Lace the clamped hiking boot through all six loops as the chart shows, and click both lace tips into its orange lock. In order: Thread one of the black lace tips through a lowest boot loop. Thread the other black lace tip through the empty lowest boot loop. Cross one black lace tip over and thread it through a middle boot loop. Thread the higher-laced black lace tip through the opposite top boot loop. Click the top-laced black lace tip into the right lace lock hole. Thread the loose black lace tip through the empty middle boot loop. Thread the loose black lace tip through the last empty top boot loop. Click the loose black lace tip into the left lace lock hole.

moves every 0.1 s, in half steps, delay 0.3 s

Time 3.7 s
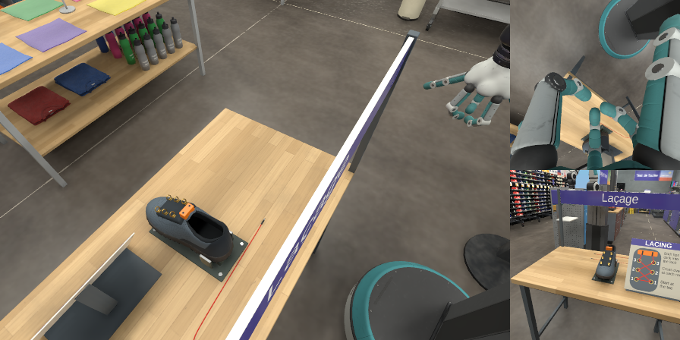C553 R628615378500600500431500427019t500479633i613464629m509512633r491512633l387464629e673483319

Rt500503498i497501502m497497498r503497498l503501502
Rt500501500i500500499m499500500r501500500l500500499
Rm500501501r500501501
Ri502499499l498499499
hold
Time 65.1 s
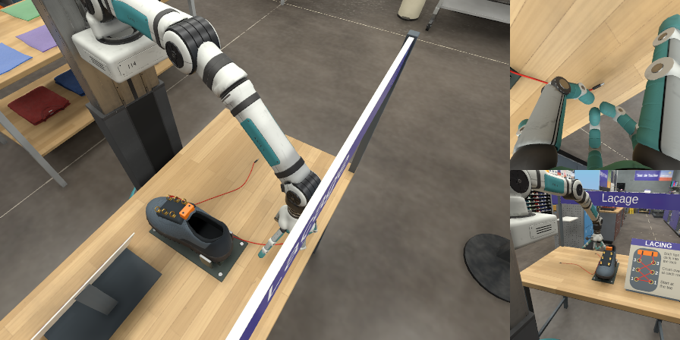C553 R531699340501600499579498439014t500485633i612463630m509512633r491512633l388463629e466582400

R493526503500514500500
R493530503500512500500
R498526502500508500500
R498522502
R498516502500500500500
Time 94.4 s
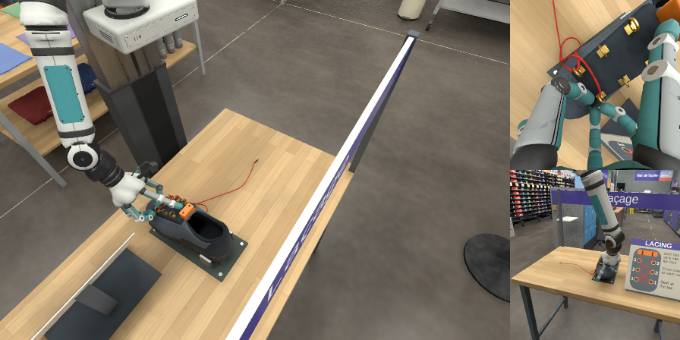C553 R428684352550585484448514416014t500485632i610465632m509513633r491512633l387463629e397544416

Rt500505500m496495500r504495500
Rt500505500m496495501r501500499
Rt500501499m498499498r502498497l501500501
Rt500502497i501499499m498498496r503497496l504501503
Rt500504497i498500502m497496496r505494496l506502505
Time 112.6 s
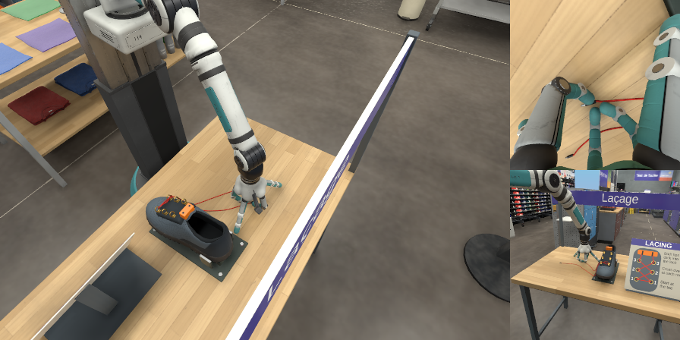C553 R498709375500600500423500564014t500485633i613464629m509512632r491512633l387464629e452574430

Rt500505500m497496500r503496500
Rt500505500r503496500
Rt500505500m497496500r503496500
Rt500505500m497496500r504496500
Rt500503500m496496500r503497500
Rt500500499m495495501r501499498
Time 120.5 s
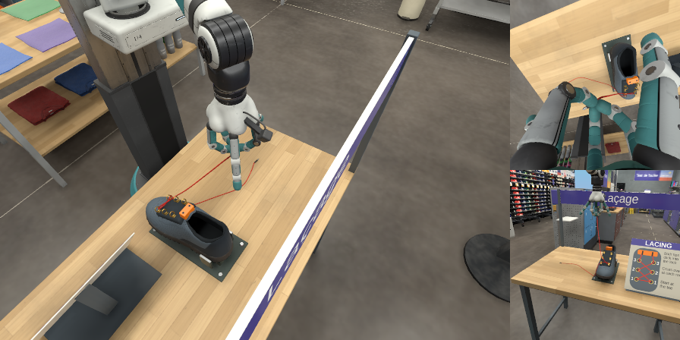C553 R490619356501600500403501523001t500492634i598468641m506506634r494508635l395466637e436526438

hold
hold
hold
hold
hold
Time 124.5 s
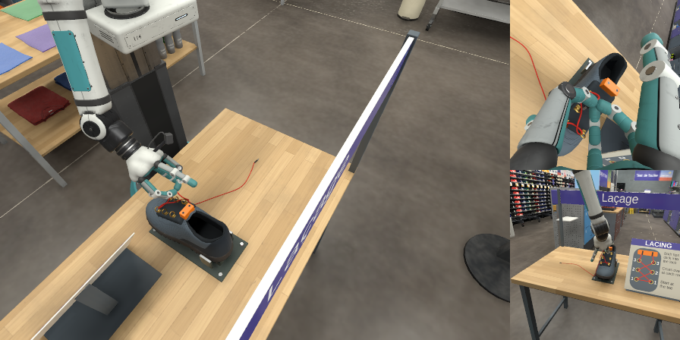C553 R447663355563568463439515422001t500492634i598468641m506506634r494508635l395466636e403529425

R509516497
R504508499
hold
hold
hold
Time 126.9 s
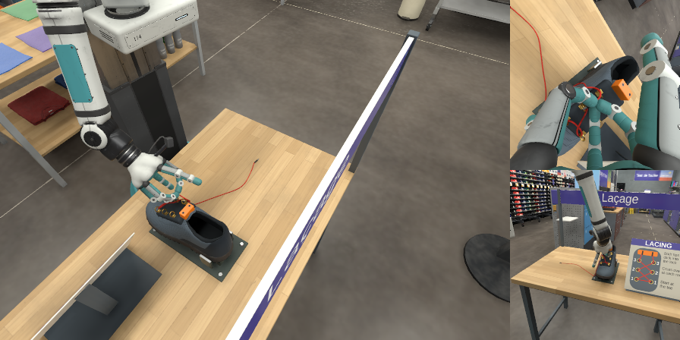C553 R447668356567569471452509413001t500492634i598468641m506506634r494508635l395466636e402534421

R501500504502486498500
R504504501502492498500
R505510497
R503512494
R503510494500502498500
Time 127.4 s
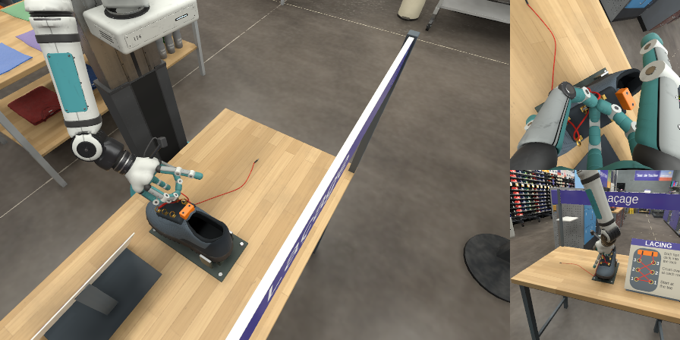C553 R448668358573568488472513405001t500492634i598468641m506506634r494508635l395466636e400538419

R501506496502504498500
R499502496
hold
hold
hold
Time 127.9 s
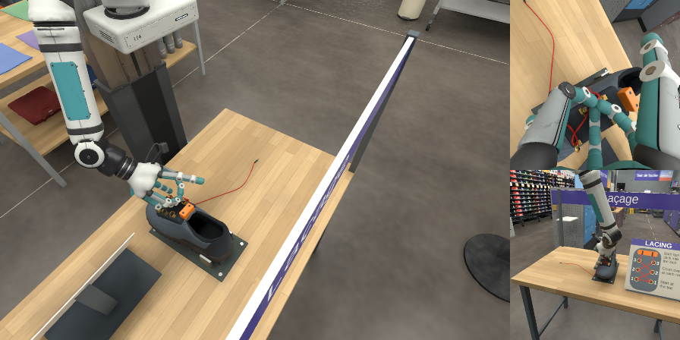C553 R449671356573567489471515405001t500492634i598468641m506506634r494508635l395466636e400542417

hold
R498498502498502502500
R498498502497506504500
R498498500495510503500
R498498500495514505500
R495502503497518508500
R495504503499520508500
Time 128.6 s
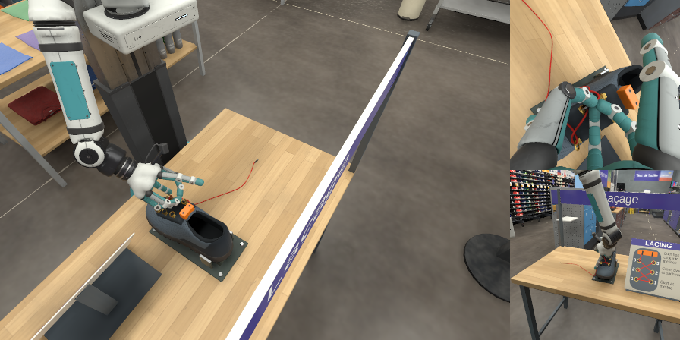C553 R449671355572568487469514406001t500492634i598468641m506506634r494508635l395466636e400542417

R495504503500522510500
R495504505502522514500
R495504505502522514500
R495502503504520515500
R495502503505514519500
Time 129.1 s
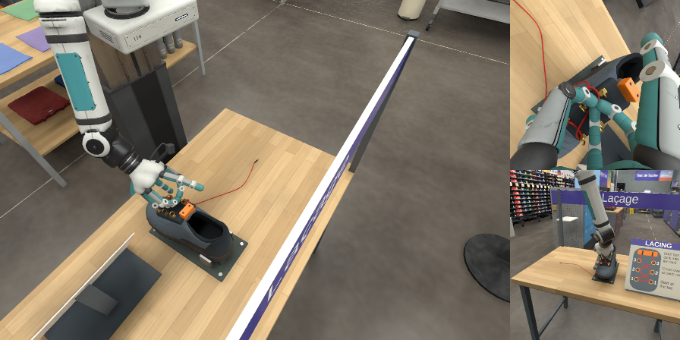C553 R447672355564572474453510412001t500492634i598468641m506506634r494508635l395466636e403537420

R495500503507506521500r504495496
R497500508509498520500t500504497i502500499m496497497r504496496
R495500507509494520500i503500498l499500499
R495500507507494517500i503499498r503495496
R493500505506494513500t500505496m495497496
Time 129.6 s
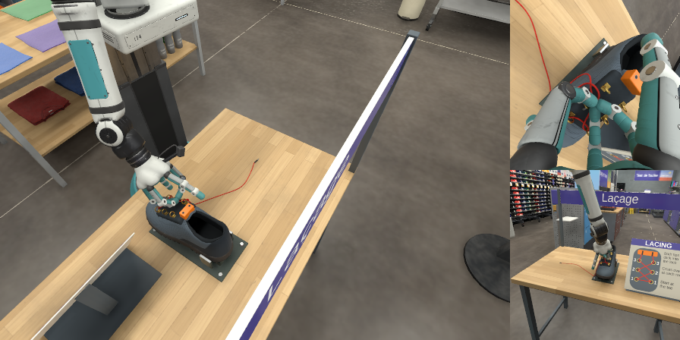C553 R446674355548582469440504420001t500492634i598468641m506506634r494508635l395466636e408533423

R493500505503496509500i499500500l502500501
R495500505501498504500l504501502
Ri498501501l504501503
Rl505502503
hold
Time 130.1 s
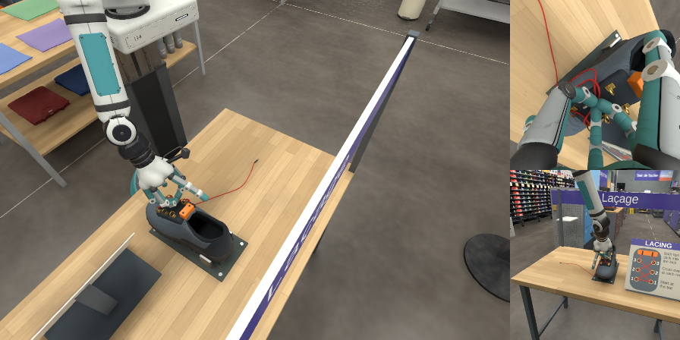C553 R445674356537589475444501417002t500492635i600467639m507505634r496509635l395466636e411531424

Ri499500501
hold
hold
hold
Rt500505496i501500500m495498496
R497498504t500501497i506498496m497501497r499498497l495498497
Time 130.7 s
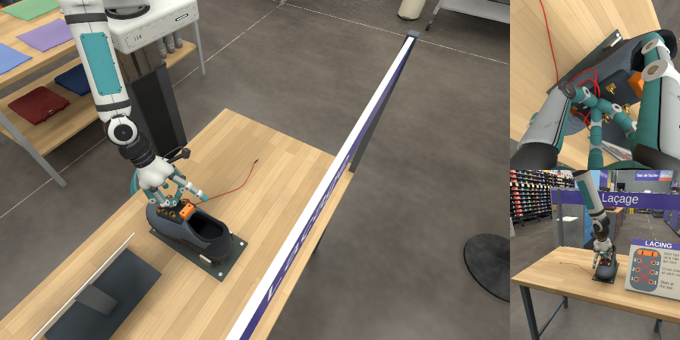C553 R445674356537590476444501417002t500492635i598468641m507505634r496509635l402468640e411531424

R498500500t500496498i511496492m500505498r496501498l488496492
R501500496t500493498i510497492m501507498r495503498l486495489
R501502496t500493499i509497492m501506500
R503502496t500496500i506498494
Rl496499496
R500500500l496499496
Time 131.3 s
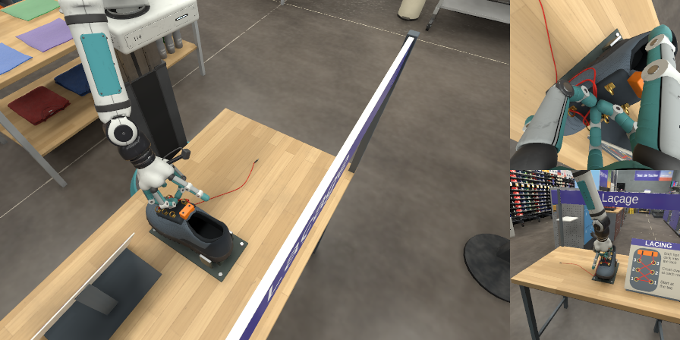C553 R445674355537590476444501417007t500489633i607465635m508508632r493510633l391465633e411532424

hold
hold
R498496502
R497494504
R497494506
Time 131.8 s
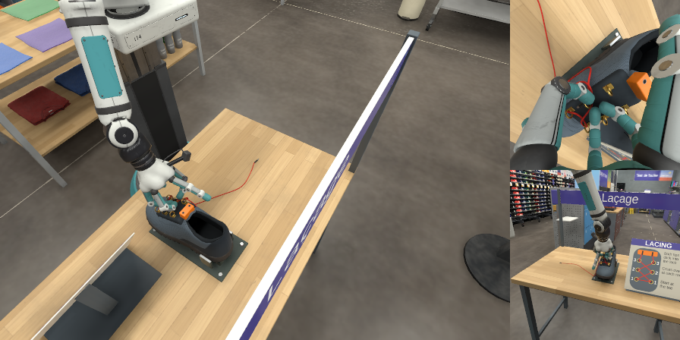C553 R445675354537590476444501417013t500485633i612463629m508511633r491512633l390464632e411533423

hold
R499496504
hold
hold
hold
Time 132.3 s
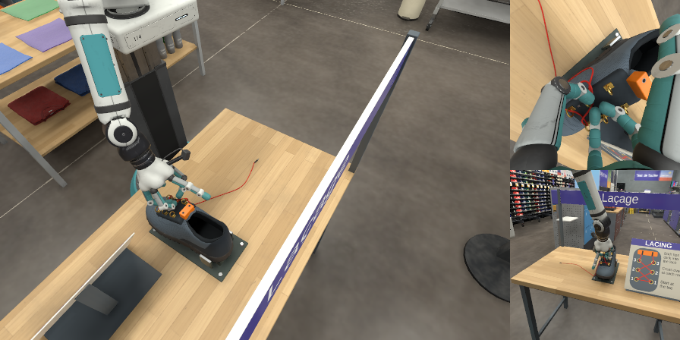C553 R445674355537590476444501417013t500485633i613463629m508511633r491512633l390465632e411532424

hold
R495490505
R491484507
R488482510499502496500
R488486514495506491500
R488492514492508487500
R490500515488510484500
R492508515487512482500
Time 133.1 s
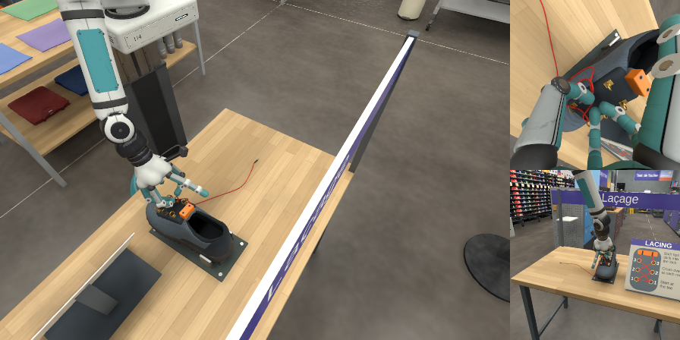C553 R444672356537590476444501417013t500485633i613463629m508511633r491512633l390465632e410530425

R489510517485514479500
R490510515485512479500
R492508511488510484500
R497510506492508489500
R504514501
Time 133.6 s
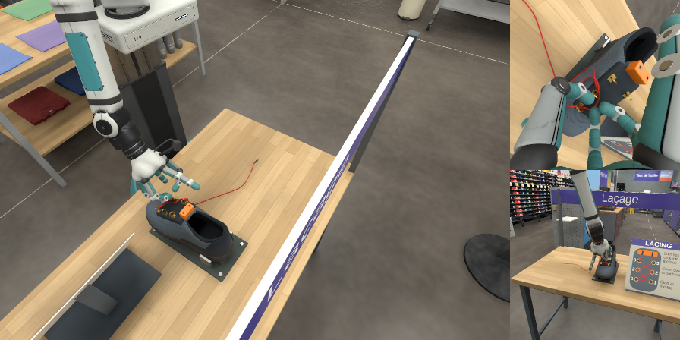C553 R442672359548580463436503423013t500485633i613463629m508511633r491512633l390465632e406530425

R507518497498502498500
R507518495
R505512495
R503506494
R501502496
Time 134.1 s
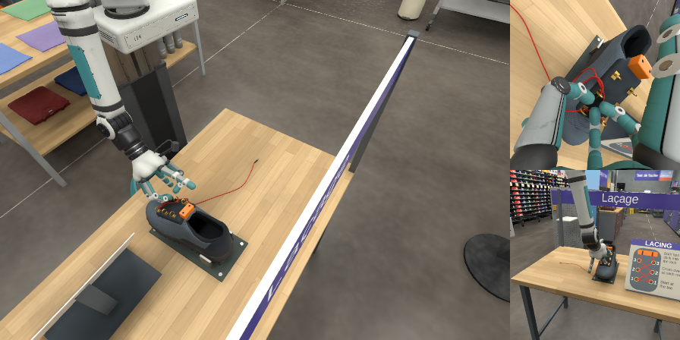C553 R442676360552573455432504427013t500485633i613463629m508511633r491512633l390465632e405535421

hold
R500500500r499502501
hold
Rr499502502
hold
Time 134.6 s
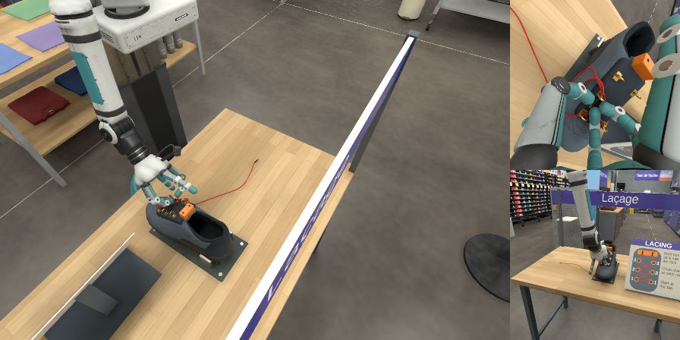C553 R442678358552572455431504427013t500485633i613463629m508511633r492511632l390465632e406537420

Rr499503503
Rt500503500m498497500r501499501l497499497
Rt500505500m497496500r503497501
Rt500505500m497496500
Rt500505500m497496500r503496500
Rt500505500m496495500r503496500
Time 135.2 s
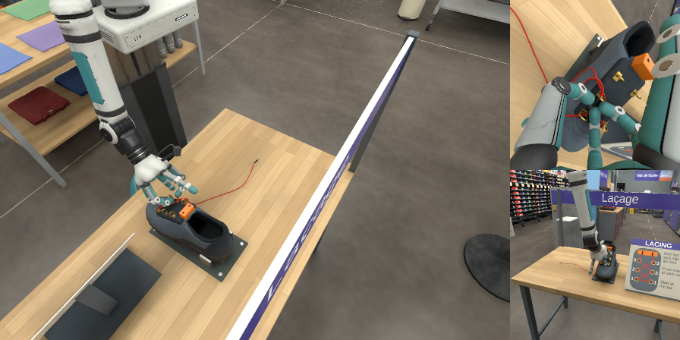C553 R442678358552573455431504427012t500485633i613463629m508511633r492511632l390465632e406537420

Rt500505500m495495501r504496500
Rt500502498i500500501m497498497r502498498
Rt500505496i498501502m496496494r504496496l499500499
Ri495502504m496495495l502500501
Rt500505497i494502505l503501502
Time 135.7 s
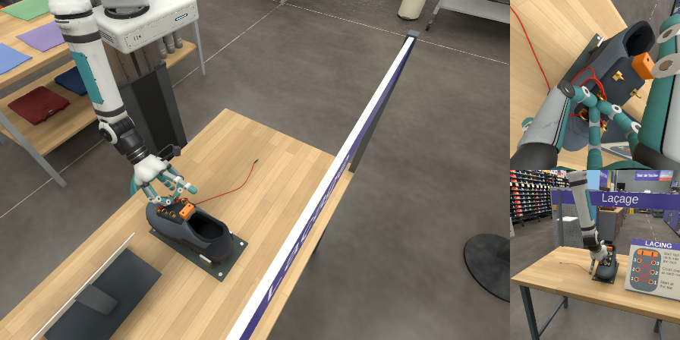C553 R442678358552573455431504427002t500491634i613463629m506507636r493508635l391465632e405537420

Ri494502505l502501502
hold
Ri495502504l499500499
R498496502500500498500t500507495i494502504m495494494r505495495
R495488505503502496500t500508494i494502504m494492493r506494494l502500501
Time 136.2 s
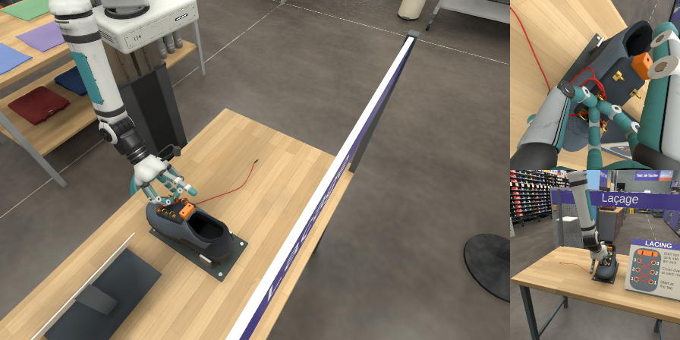C553 R442678358552573455431504427002t500492634i606465634m506507635r493507634l396467637e406537420

R488476510509508495500i494502504l505501504
R479462517515514492500i494502504r506493494l506502504
R485450534524516488500i494502504l506502504
R505452557537516485500i493502504l503501502
R531464576542514488500t500506495i493502504m495496495r506494495l504501502
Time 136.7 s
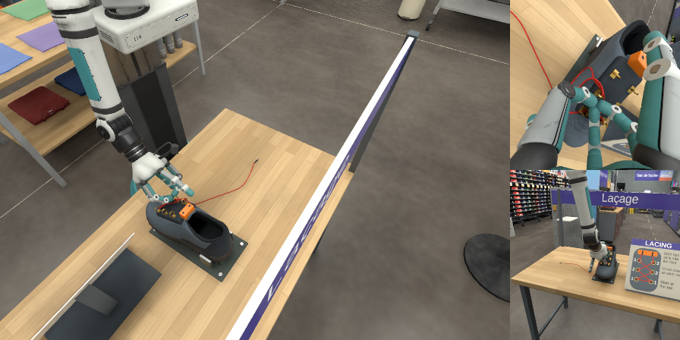C553 R441676359552573456429509430002t500492634i599468640m505507636r493507634l398467638e405535421

R551476585544510493500r506494494
R561482590545506499500
R562484593542506503500t500507495l503501502
R562482593539506508500m494496495r506495495l504501502
R562482593537504512500
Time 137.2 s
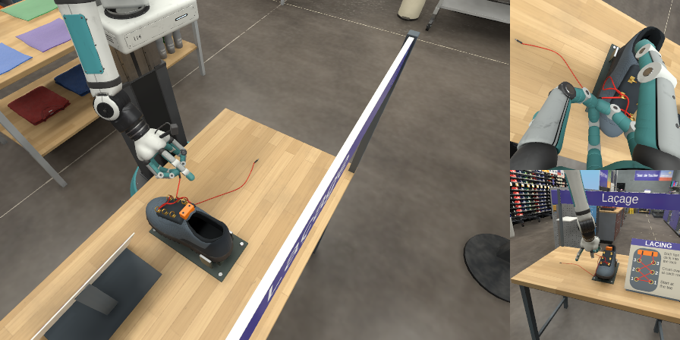C553 R447666377554580476423537448000t500494633i590471645m505504634r493506633l405469643e406522430

R563482591530504515500l501501500
R562484593525504518500l501501500
R562484593523504520500l502501500
R563486591519504523500t500504496i498501501m495497496r505496496l505501502
R545508564514512525500t500501499i500500499m497499498r503498498l501500500
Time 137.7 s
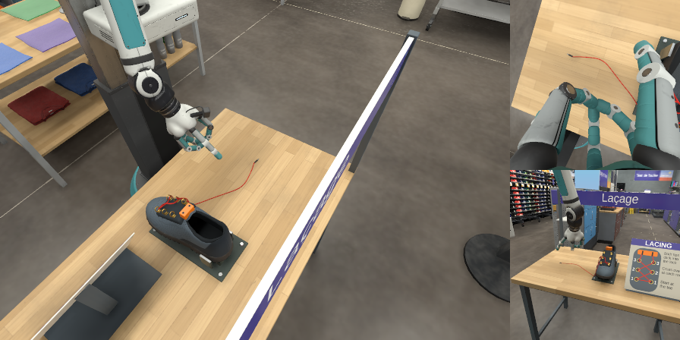C553 R464662402545589500416542466000t500494633i589471645m506504634r494506633l409470644e418514441

R514544512512528528500i505498497l494498498
R488570472512540528500i509497495m497500498l491497495
R477582450508544526500t500501498i510497495l490497495
R471586441502546525500i508498496l493498496
R467588440499548522500
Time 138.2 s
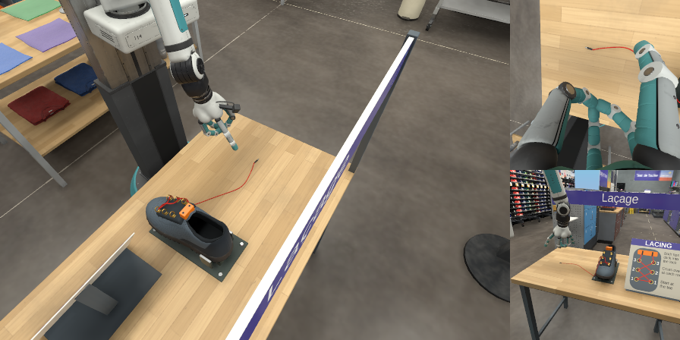C553 R474667417524597509404525484000t500493633i591470644m506504634r493506634l408470644e431513449

R468586444495546519500i503499498l497499498
R470580447493544517500
R475572454492540515500t500502499
R483564469492530511500m497499498
R494554489495518505500
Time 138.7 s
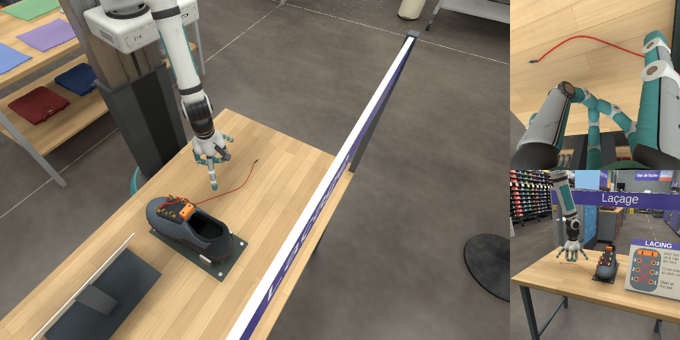C553 R467688403508600505403506522000t500493632i600468639m506505633r493506634l400468639e439533435

R503540509498508502500
R509528522
R509514522
R505506517r502498498
R502500510
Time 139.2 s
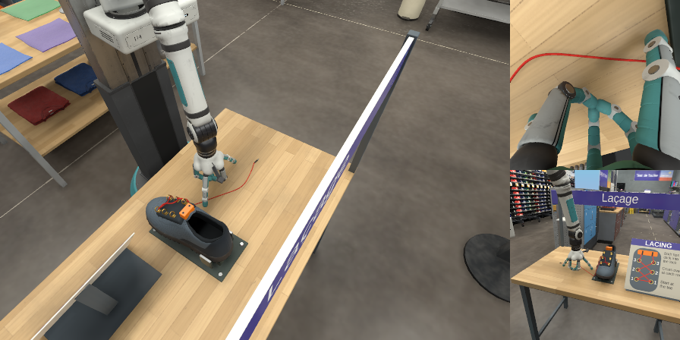C553 R464705397500600500410500544000t500493632i601467639m506505633r493506634l399467638e442548429

hold
hold
hold
hold
hold
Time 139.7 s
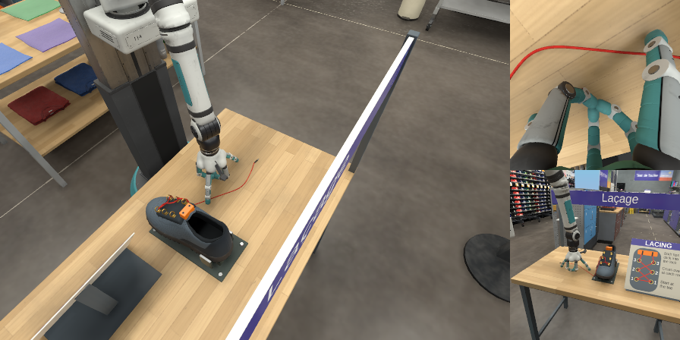C553 R466707400500600500410500544000t500493632i601467639m506505633r493506633l399467638e444549430

R498500498
Rt500502499
hold
hold
hold
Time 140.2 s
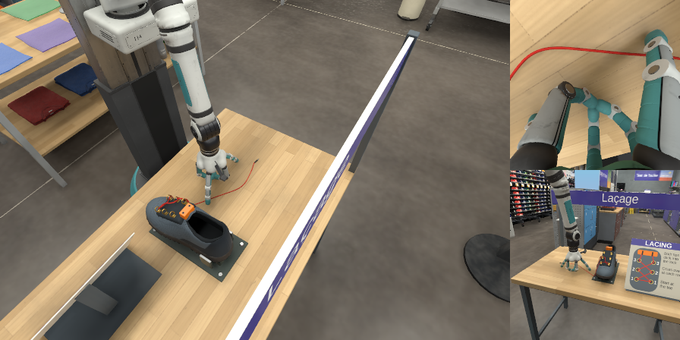C553 R466707399500600500410500544000t500493632i601467639m506505633r493506633l399467638e444549429

hold
hold
hold
hold
hold
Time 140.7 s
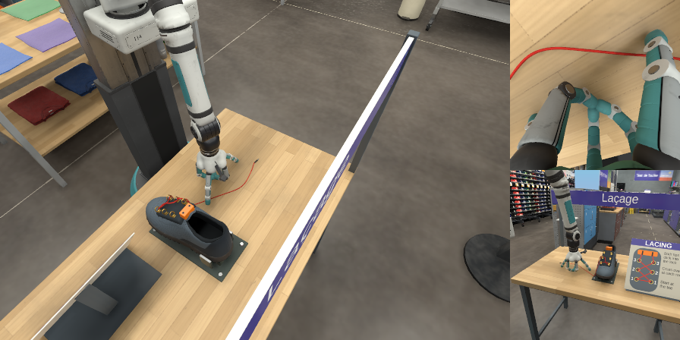C553 R466707399500600500410500544000t500493633i601467639m506505633r493506634l399467638e444549429

hold
hold
hold
hold
hold
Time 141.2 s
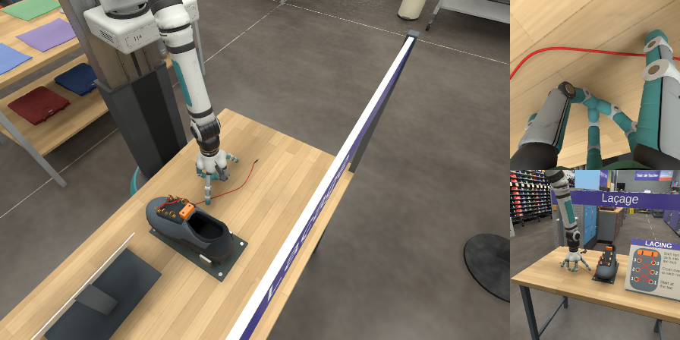C553 R466707399500600500410500544000t500493633i601467639m506505633r493506634l399467638e444549429

hold
hold
hold
hold
hold
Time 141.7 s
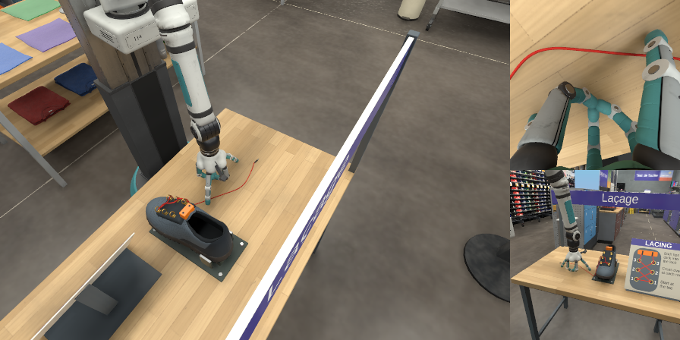C553 R466707399500600500410500544000t500493633i601467639m506505633r493506634l399467638e444549429

hold
hold
hold
hold
hold
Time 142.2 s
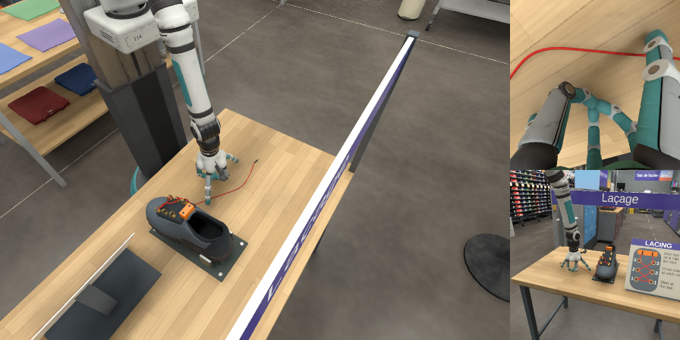C553 R466707399500600500410500544000t500493633i601467639m506505633r493506634l399467638e444549429

hold
hold
hold
hold
hold
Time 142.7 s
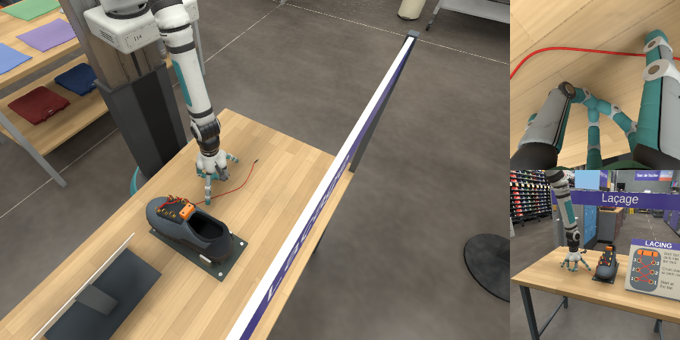C553 R466707399500600500410500544000t500493633i601467639m506505633r493506634l399467638e444549429

hold
hold
hold
hold
hold
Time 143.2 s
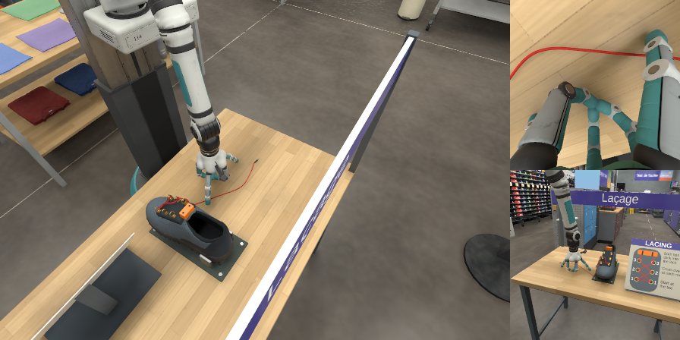C553 R466707399500600500410500544000t500493633i601467639m506505633r493506634l399467638e444549429

hold
hold
hold
hold
hold
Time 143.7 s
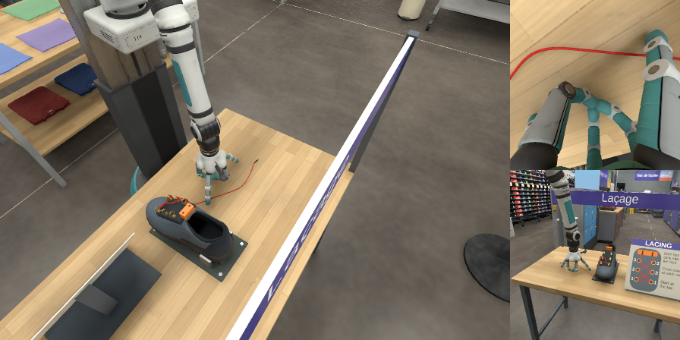C553 R466707399500600500410500544000t500493633i601467639m506505633r493506634l399467638e444549429

hold
hold
hold
hold
hold
